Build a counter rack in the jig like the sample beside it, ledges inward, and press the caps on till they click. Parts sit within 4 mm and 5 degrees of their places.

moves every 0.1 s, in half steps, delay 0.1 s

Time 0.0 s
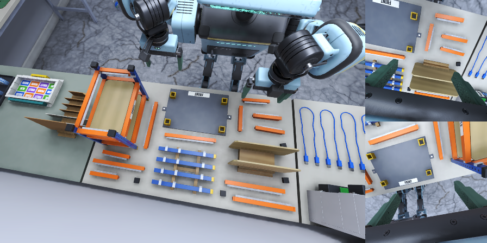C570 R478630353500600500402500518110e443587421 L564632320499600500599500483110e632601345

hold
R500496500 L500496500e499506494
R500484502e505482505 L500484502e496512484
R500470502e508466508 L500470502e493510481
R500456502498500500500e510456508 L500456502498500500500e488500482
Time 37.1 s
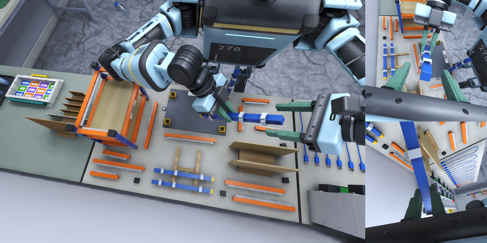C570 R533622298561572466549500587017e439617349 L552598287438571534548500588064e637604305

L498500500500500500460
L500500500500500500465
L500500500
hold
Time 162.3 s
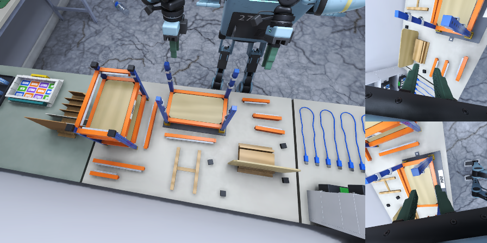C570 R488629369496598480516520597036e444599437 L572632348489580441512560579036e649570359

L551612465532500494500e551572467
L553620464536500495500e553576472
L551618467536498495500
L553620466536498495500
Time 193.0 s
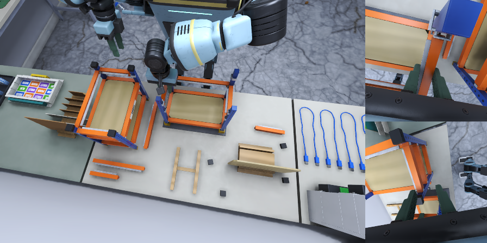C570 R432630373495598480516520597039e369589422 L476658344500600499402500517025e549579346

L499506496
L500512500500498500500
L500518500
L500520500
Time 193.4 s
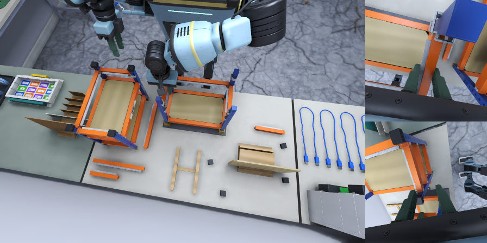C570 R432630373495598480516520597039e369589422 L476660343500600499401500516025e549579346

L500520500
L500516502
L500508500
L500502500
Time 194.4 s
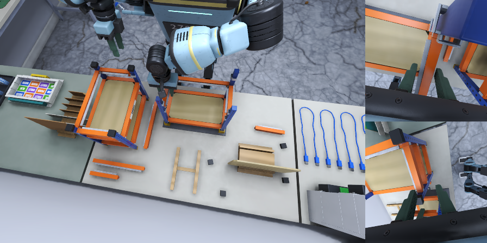C570 R432630373495598480516520597039e369589422 L476664343499600499401500516039e548581345

L500486500
L500462500
L500434500
L500414500
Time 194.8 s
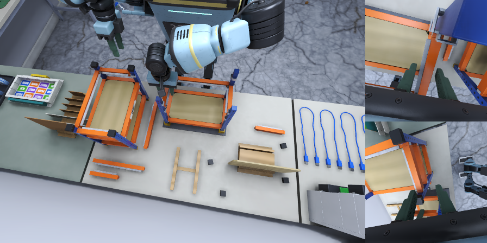C570 R431630373495598480516520597039e369589422 L476660343499600499401500516039e549580346

L500402500
L500398500
L500406500e506462523
L500426500e503468522
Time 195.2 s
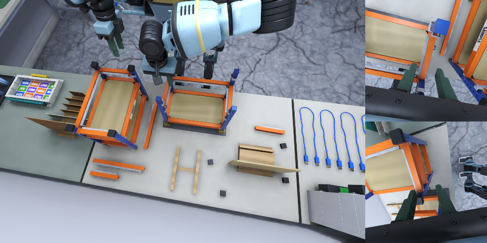C570 R432630373495598480516520597039e369589422 L476640343499600499401499516039e552572349

L500456502
L500482500
L500496498
hold
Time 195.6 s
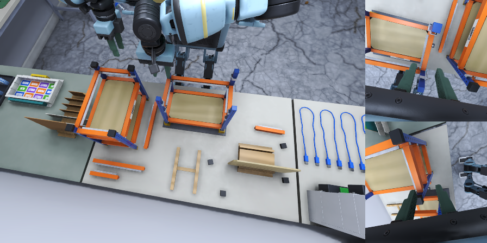C570 R432630373495598480516520597039e369589422 L476629344499600499401499516039e553567352

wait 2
L500502500
hold
L500502500
hold
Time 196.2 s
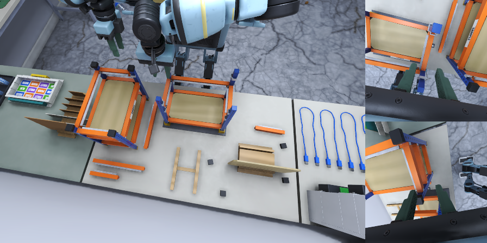C570 R432630373495598480516520597039e369589422 L476629343499600499401499516039e552567352

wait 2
B499499500
B497495500
B494488500
B491482500
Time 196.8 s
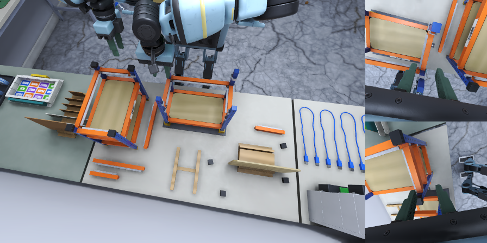C570 R431630374494598481516520597039e368589423 L475629344499600499401499516039e552567353

B488476500
B485472500
B483469500
B482467501
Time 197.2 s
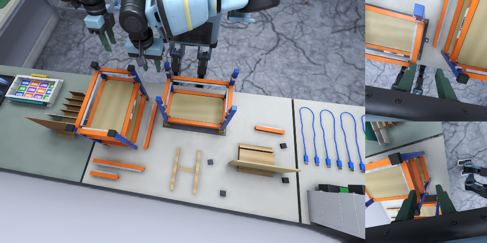C570 R421630382494598481516520597039e360589429 L465629352499600499401499516039e543567360

B481465501
B481464500
B482465500
B483467500
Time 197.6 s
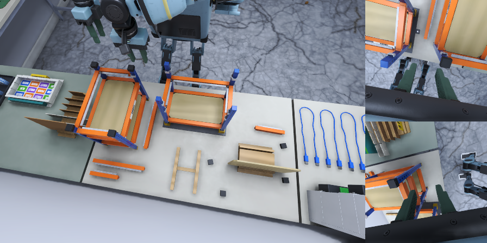C570 R407630392495598480516520597039e346589440 L452629363499600499401500516039e530567370

B485471500
B487475500
B489480500
B492486500
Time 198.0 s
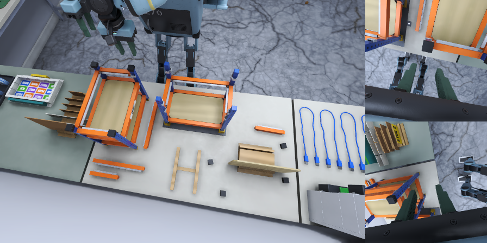C570 R396630401495598480516520597039e335589449 L441629371499600499401500516039e519567379

B496491500
hold
hold
hold
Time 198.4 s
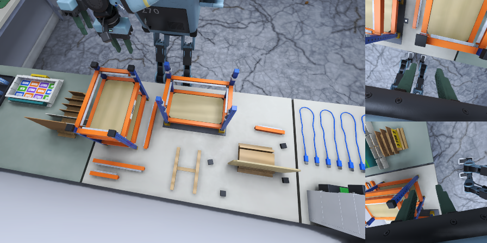C570 R393630403495598480516520597039e331589452 L438629373499600499401500516039e515567382

hold
hold
hold
hold
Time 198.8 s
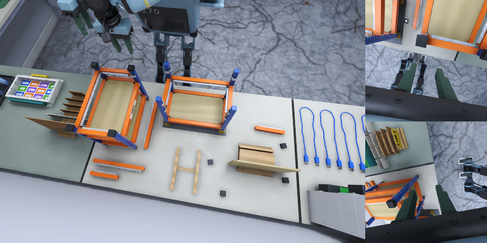C570 R394630403495598480516520597039e331589451 L438629373499600499401500516039e515567382

hold
hold
L509528512490500502494
L520558522479498505500
L528582530471498507500
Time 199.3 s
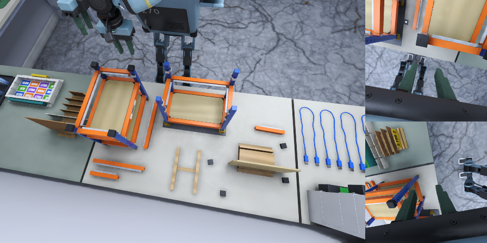C570 R394630403495598480516520597039e331589451 L440633375498600494401499516033e516567382

L533596533466498511500e509486510
L534608529460496512500e491496504
L532610515458496513500
L532614494458498513500
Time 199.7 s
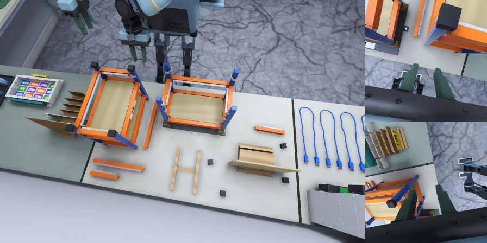C570 R394629403495598480516520597039e331589452 L446654381491594467401496514033e517564384

L529612476458498513500e428542493
L522606457458498515500e451596452
L518600442458498515500e485644423
Re500500500 L515596428460496514500e514670422
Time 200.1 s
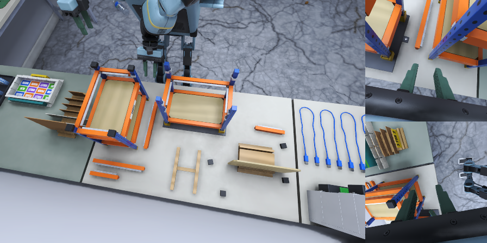C570 R394629403495598480516520597039e331589452 L452678374484579440402491515033e505574381

L512588425462496514500e531674441
L511570435468498512500e538644464
L510552450475498508500e536612481
L507528469484498504500e524560490
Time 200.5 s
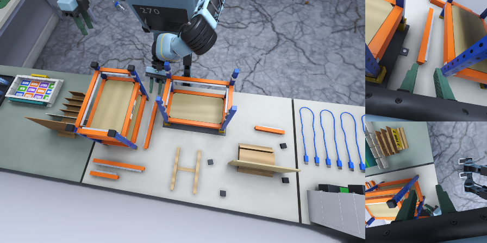C570 R394629403495598480516520597039e331589452 L455696360479560423402486516033e510608368

hold
hold
hold
hold
hold
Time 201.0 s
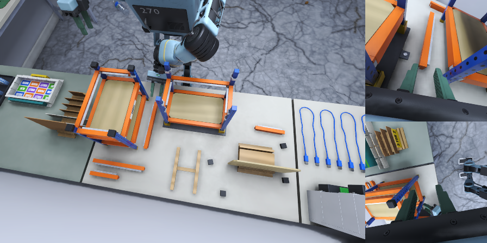C570 R394630403495598480516520597039e331589451 L456698358479556420402485516033e513616367

L501500498
hold
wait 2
L495514481
L492526461
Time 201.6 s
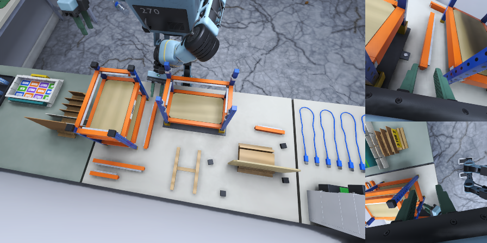C570 R394630403495598480516520597039e331589451 L456698357479556420402485516033e513616367

L491530455
L493526463
L495518479e508518500
L498506492
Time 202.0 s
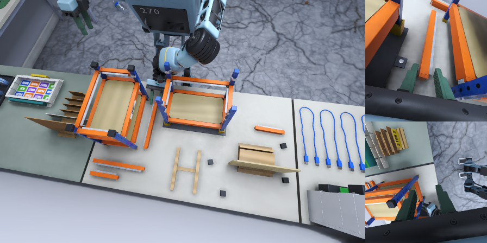C570 R394630403495598480516520597039e331589451 L454704349479556420402486515033e514619367

hold
hold
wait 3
L500498502
hold
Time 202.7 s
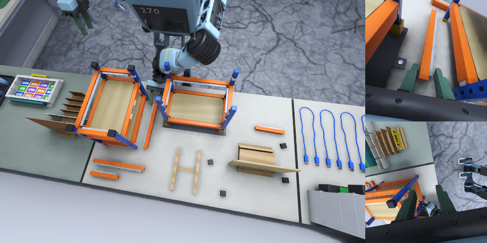C570 R394630403495598480516520597039e331589452 L454705348479556420402486516033e515621367

hold
hold
L500500500500500500467
hold
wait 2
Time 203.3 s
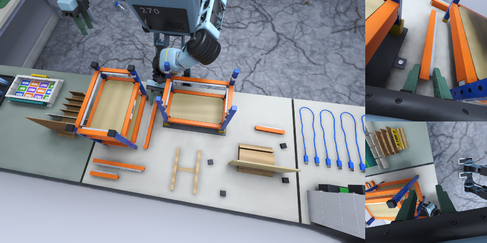C570 R394630403495598480516520597039e331589452 L454704348479556420402486516025e515620367

L501492514
L507474537
L512446547
L512416540e508444498
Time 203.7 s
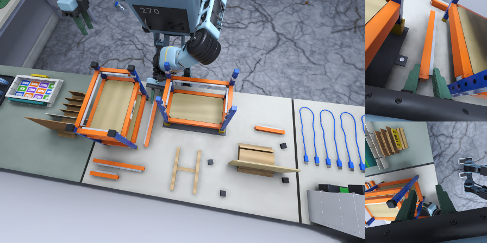C570 R394630403495598481516520597039e331589452 L454702352479557420402486516025e515619366

L506396525e514420499
L500384510e523412502
L500376500e531410509
L500376498e532412515
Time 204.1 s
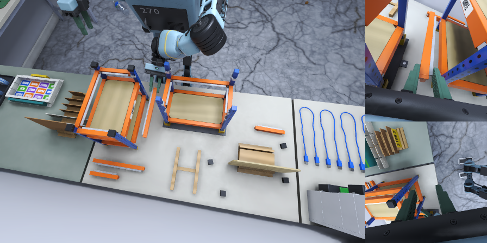C570 R394630403495598480516520597039e331589451 L456681358479557421402485516025e519605366

Re500500500 L500376498e536412520
L500378498e537416526
L500378498e538422530
L498376500e539430532
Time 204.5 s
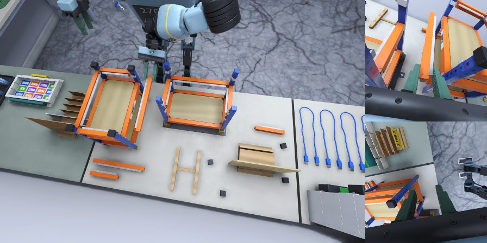C570 R394630403495598481516520597039e331589451 L456655358479557421402485515025e527586370

L500390500e535438533
L500414498
L498444499
L500474498
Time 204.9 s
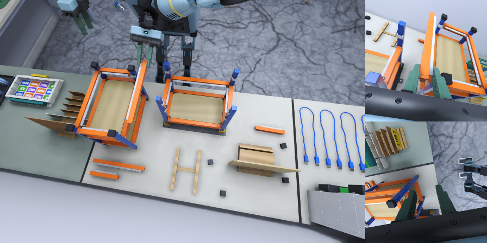C570 R394630403495598481516520597039e331589451 L456632358479557421402485516025e535572377

hold
L500500500
hold
hold
hold
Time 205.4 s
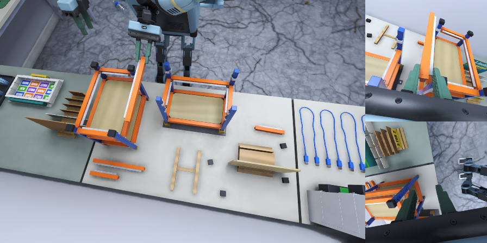C570 R394630403495598480516520597039e331589451 L456628358479557421402485516025e536571378

B503503500
B507509500
B513516500
B518522500
B522526499
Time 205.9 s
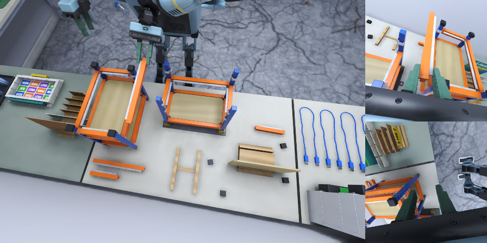C570 R396630400495598480516520597039e334589448 L458628355479557420402485516025e539571374

B525530499
B527533500
B529535500
L501500498498500500500 B529535499
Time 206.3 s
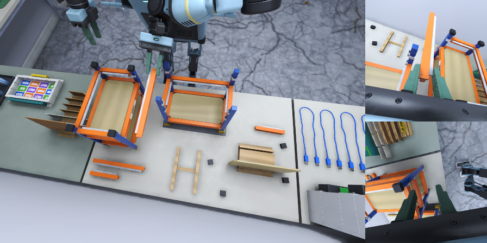C570 R407630387495598480516520597039e344589436 L469628343479557420402485516025e549571361

B528534499
B526532500
B524529500
B521524500
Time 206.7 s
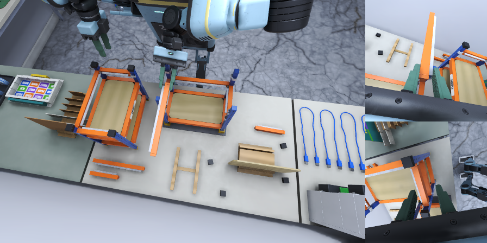C570 R419630372494598481516520597039e357589421 L481629327478556420402485516025e561571347

B516519500
B511513500
B506507499
hold
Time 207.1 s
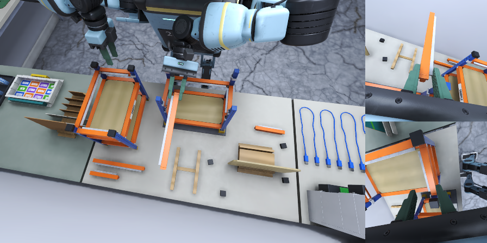C570 R427630363494598481516520597039e364589412 L489629318478557420402485516025e568571338

hold
hold
hold
L502500500
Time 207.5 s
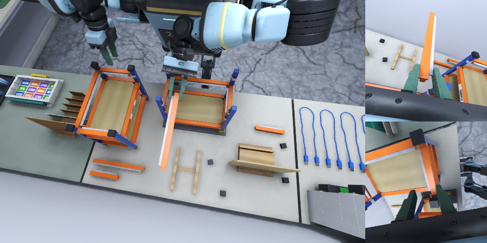C570 R427630363495598480516520597039e364589412 L488628318478556420402485516025e568571337

hold
hold
hold
R527492477504494493525 L516488496507514488500
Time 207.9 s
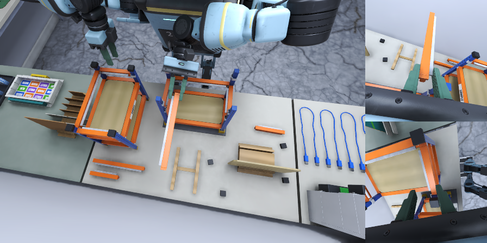C570 R427630363494598480516520597039e364589412 L489629318478556420402485516025e569571337

R554482453508490483500 L531478492516528473500
R576476433511486479500 L547470488522536465500
R585474427511484477500e544474423 L551468489524544463500
R588472424512484474500e550476421 L549460490524550465500
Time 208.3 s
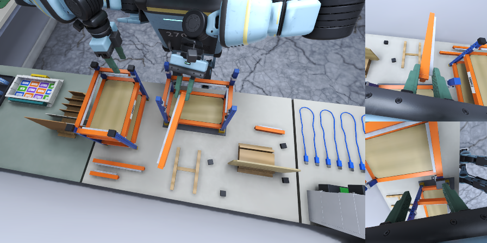C570 R439626352508599487510512599064e369586402 L496624317475571434407501536025e581570340

R588470424512484472500 L549458492523554467500
R589470422509482471500 L546456493522558472500e558538502
R591468419507482471500 L546456493521562476500e547542496
R592468417507482469500 L546452493522564480500
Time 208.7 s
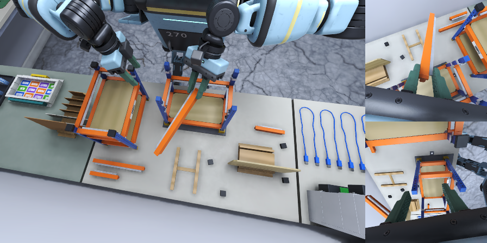C570 R458619335529596497499503600064e380583384 L506615315471587460431510572025e597574343

R594466416506484467500 L542444495521566484500
R595468418506484467500 L535448499520562491500
R595472420507484469500 L529456499516552496500
R587492437504488474500e577520445 L518470498510536498500
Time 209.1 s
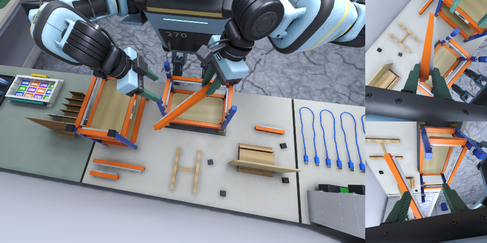C570 R478612317549587508486499599064e396586367 L515604314467594489471501596025e601579342

R574520465502494483500e553520464 L508486498
R557538488500498492500
R542548502
R528536505
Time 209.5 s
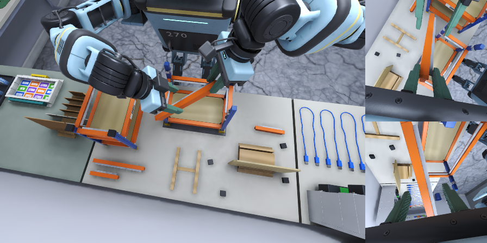C570 R493617310558581512481499598064e409591358 L517601314468595495482499598025e600580341

R513518503 L500500500500500502500
R502504500
hold
hold
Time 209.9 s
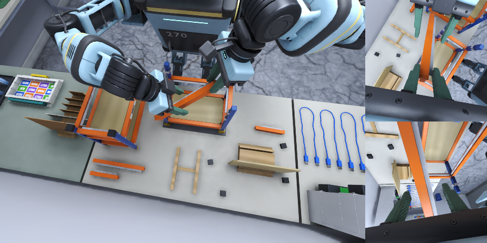C570 R496621311558581511482499598064e410593357 L517601314467594496482498598025e601580341

R502502501501500496500
R506506500502500491500
hold
hold
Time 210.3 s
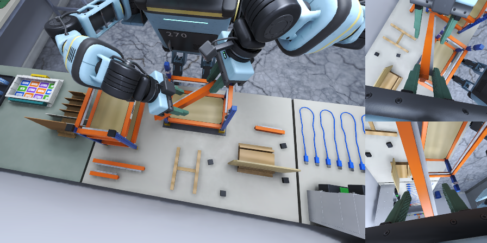C570 R497622311561578512482499598064e409594357 L517601314467594496482498598025e601580341

hold
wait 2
R500500500501500498460
R502500500501500498460
R502502500500500500460
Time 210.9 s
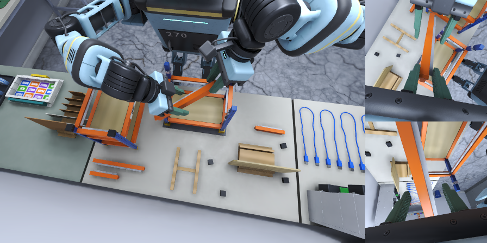C570 R497622311561578512482499598060e409595357 L517601314467594496482498598025e601580341

R500500502500498500460
R500500500500500500469
R500500500500500500500
hold
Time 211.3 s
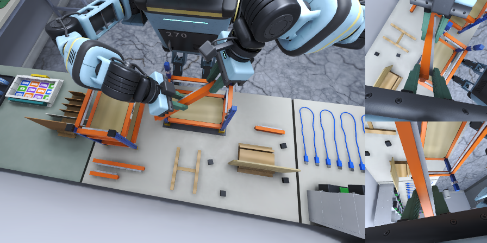C570 R497622311562578512482499598025e409595357 L517601314467594496482498598025e601580341

hold
hold
hold
L498500500500500500513
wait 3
